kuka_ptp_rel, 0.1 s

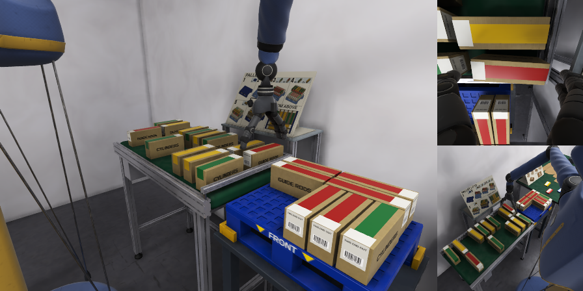R joints 85 78 -121 99 -55 -7 138, 543 -671 109, 0 0 -100, 87 -49 0, 152, tips 0 -107 166, 15 106 168, -15 106 168. Torso joints 924. Base. Camera -343 -879 372, 87 39 -30, 41 -91 -2

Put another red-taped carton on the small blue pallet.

PTP_REL {A1 -1.02, A2 -0.59, A3 -0.08, A4 -0.74, A5 1.10, A6 0.04, A7 -0.12}
